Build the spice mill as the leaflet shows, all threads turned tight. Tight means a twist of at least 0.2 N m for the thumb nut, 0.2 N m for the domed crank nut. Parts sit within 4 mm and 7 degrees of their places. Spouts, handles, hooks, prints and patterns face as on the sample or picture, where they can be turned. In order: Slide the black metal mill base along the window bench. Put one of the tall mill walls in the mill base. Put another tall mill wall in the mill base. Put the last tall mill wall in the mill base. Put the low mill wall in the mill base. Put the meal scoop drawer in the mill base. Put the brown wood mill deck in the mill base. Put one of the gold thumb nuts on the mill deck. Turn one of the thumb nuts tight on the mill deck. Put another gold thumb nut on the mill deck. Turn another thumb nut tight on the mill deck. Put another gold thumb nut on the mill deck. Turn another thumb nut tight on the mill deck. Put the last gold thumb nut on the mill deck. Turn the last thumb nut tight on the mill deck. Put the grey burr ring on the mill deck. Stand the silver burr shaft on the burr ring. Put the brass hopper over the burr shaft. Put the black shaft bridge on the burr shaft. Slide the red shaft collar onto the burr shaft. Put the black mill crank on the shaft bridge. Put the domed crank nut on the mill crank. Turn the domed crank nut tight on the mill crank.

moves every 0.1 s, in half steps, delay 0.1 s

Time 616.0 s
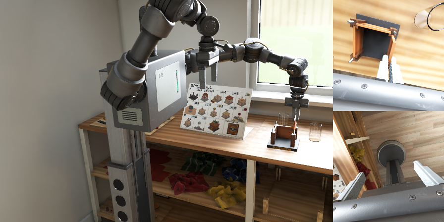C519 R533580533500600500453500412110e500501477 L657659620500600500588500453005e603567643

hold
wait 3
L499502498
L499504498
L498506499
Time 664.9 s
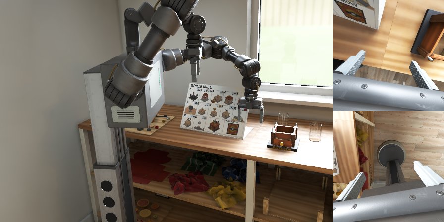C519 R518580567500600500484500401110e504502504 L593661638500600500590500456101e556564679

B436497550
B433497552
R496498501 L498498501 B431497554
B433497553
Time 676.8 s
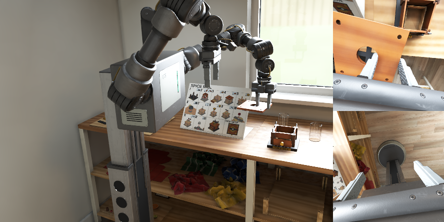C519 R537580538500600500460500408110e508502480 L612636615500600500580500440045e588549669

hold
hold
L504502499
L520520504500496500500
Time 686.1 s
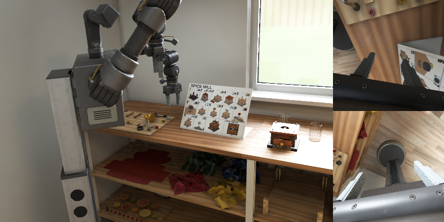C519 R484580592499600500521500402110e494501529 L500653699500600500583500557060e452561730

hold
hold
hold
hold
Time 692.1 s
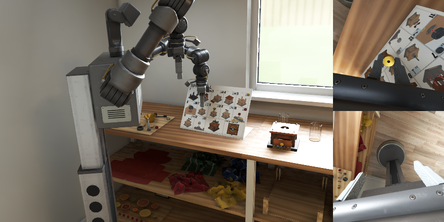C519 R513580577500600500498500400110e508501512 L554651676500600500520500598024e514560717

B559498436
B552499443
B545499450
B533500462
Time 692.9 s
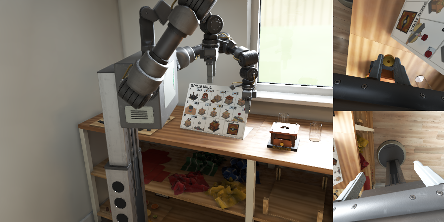C519 R537580556499600500477500403110e520501494 L599651645500600500540500592024e569560693

R498500501
hold
hold
hold
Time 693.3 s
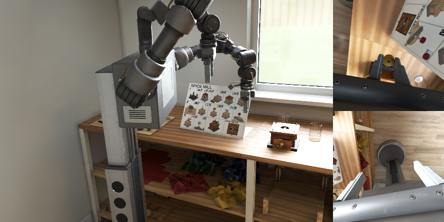C519 R537580555500600500476500403110e519501494 L599651644500600500541500591024e569560693

hold
hold
hold
hold
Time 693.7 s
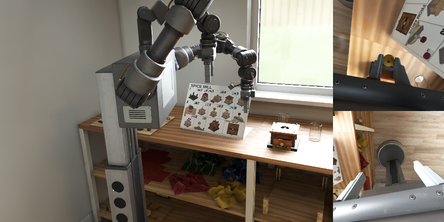C519 R536580556500600500476500403110e519501493 L598651644501600500541500591024e569560693

L536506498500484500500 B500500500
L571510500500466500500
L608514501500446500500
L628518498500436500500
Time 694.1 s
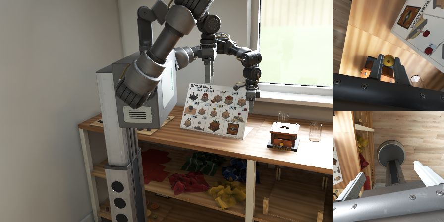C519 R537580556500600500476500403110e519501493 L610652644500600500522500598024e573562687

L641520496500432500500e555522406
L635520496501436498500e551522396
L612514495501446496500
L580510496501460496500
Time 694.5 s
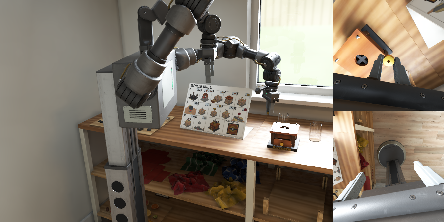C519 R537580555500600500476500403110e519502494 L635656643499600500480500598024e583566668

L544502498501478498500
hold
L502498501
hold
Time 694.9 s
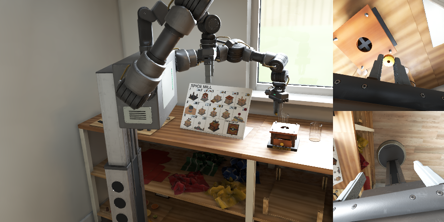C519 R537580556500600500476500403110e519502493 L641657643500600500471500596024e585569662

hold
L499512502500490500500
L499524504500480500500
L496534507500476500500
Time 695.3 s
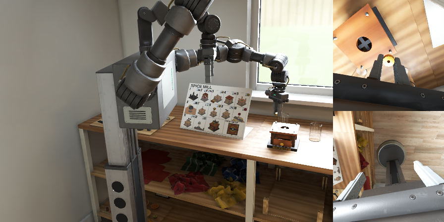C519 R537580555500600500476500403110e519502493 L641659643500600500465500594024e585570662

L498532506500478500500
L499530504500484500500
L500526500
L498516499
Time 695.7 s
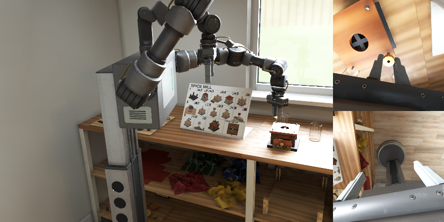C519 R537580556500600500476500403110e519502493 L641665644500600500455500589024e585575662

hold
L500500500
hold
hold
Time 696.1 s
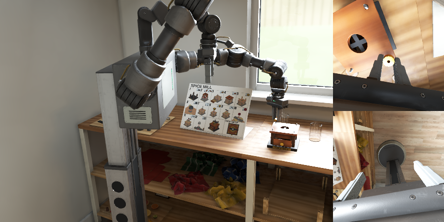C519 R537580556500600500476500403110e519502493 L640666644500600500455500589024e585575662

hold
L500500500
L500504500
L500506500
L498508499
L498510499
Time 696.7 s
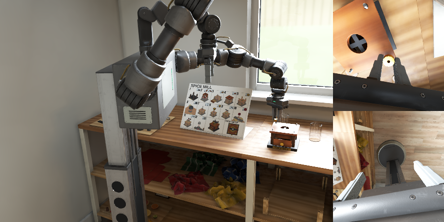C519 R537580556500600500476500403110e519502493 L641667644500600500455500589023e586576662

L500512500
L500510500
L500506500
L500500500
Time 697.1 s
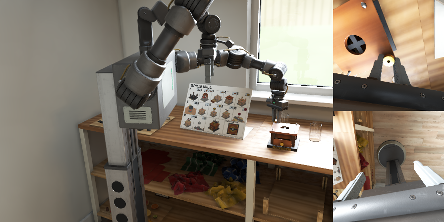C519 R537580556500600500476500403110e519502493 L640668644500600500455500589023e586577661

hold
hold
hold
hold
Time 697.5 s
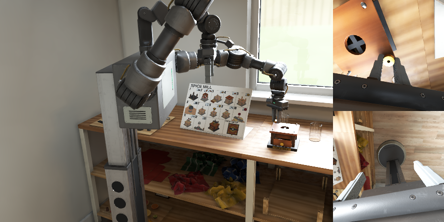C519 R537580555500600500476500403110e519502493 L640668644500600500455500589023e586577661

hold
L501500498500548500500
L501500498500596500500
L501500498500624500500
L501500498500628500500
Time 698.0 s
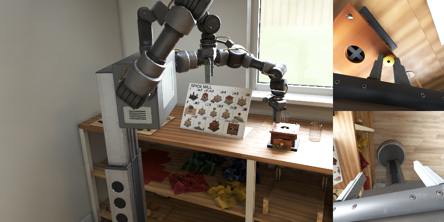C519 R537580556500600500476500403110e519502493 L640669644500600500504500600023e586575661

L501500498500628500500e501494498
L500500500500630500500e499502502
L500500500500630500500e501506504
L500500500500630500500
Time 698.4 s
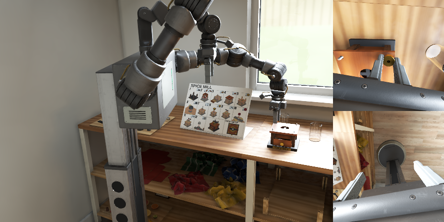C519 R537580556500600500476500403110e519502493 L640669644500600500580500561023e586574661

L500500500500628500500e500498500
L500500500500628500500
L500500500500628500500e499502502
L500500500500630500500e499504502
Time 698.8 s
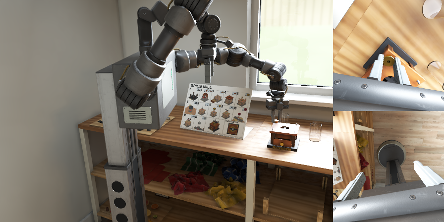C519 R537580555500600500476500403110e519502493 L640669644500600500598500479023e586574661

L500500500500630500500e501508504
L500500500500630500500
L500500500500630500500e500500500
L502500501500630500500
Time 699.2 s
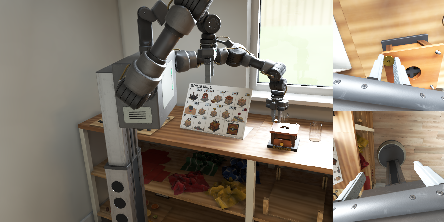C519 R537580556500600500476500403110e519502493 L640669644500600500547500411023e586574661

L502500501500630500500e502502501
L502500501500630500500e502502501
L502500501500628500500e500506500
L502500501501630498500
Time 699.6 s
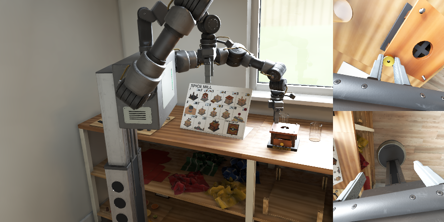C519 R537580556500600500476500403110e519502493 L640669644500600500463500407023e586574661

L502500501500630500500e502498499
L502500501500630500500e501502498
L502500501500630500500e502504501
L502500499500630500500
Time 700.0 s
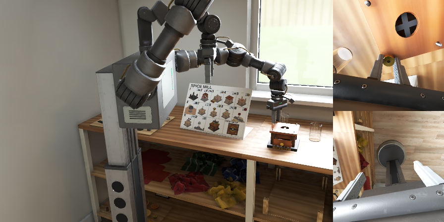C519 R537580555500600500476500403110e519502493 L640669644500600500405500469023e586574661

L502500499500630500500
L502500499500622500500
L502500499500580500500
L501500498500536500500
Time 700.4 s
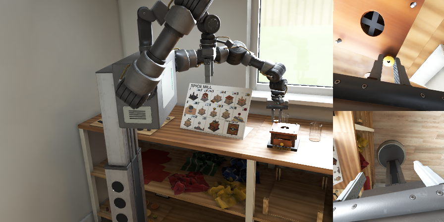C519 R537580555500600500476500403110e519502493 L640669644500600500410500544023e586571660

hold
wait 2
L501500498500498500511
hold
hold
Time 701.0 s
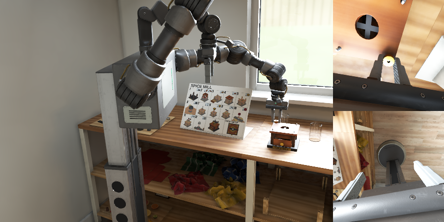C519 R537580556500600500476500403110e519502493 L640669644500600500412500547023e586570660

hold
L498500499500500500500
hold
L499500502500474500500
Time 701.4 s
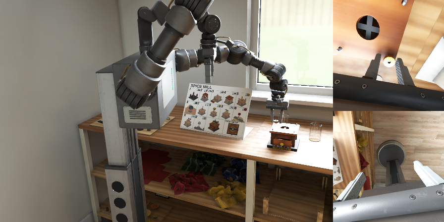C519 R537580555500600500476500403110e519502493 L640669644500600500412500547034e586570660

L499500502500428500500
L500500500500390500500
L501500498500374500500
L500500500500370500500
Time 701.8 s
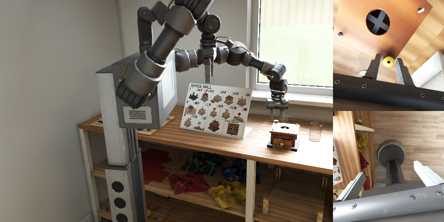C519 R537580555500600500476500403110e519502493 L640669644500600500400500497034e586574661

L498500501500372500500
L498500501500372500500
L500500500500372500500
L501498498500372500500
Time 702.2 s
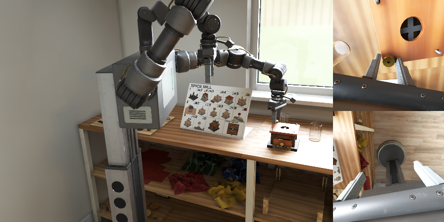C519 R537580556500600500476500403110e519502493 L640669644500600500438500422034e585579662

L501500498500370500500e500510500
L500500500500370500500
L500500500500370500500e500498500
L498498499500372500500e499498502
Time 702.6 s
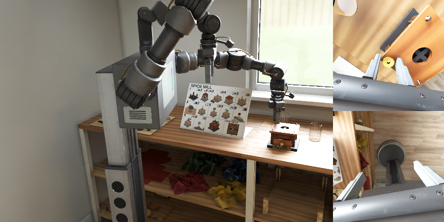C519 R537580555500600500476500403110e519502493 L640669644500600500521500402034e585581662

L500498500500374500500e502492499
L498500499500372500500
L500500500500372500500e502496499
L500500500500370500500
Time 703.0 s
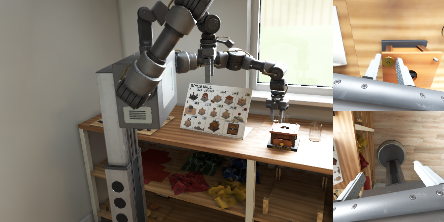C519 R537580555500600500476500403110e519502493 L640669644500600500588500452034e585580662

L500498500500370500500e498498499
L498500499500372500500e500500500
L500500500500372500500e499498498
L500500500500370500500e499502498
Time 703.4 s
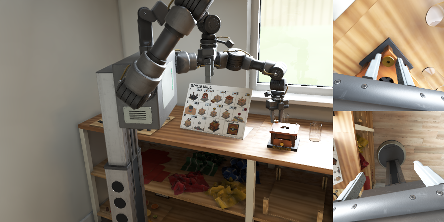C519 R537580556500600500476500403110e519502493 L640669644500600500593499536034e585580662

L500500500498370499500e501500502
L498500499498370499500e501498502
Re500500500 L500500500500372500500e500496500
L500500500500370500500
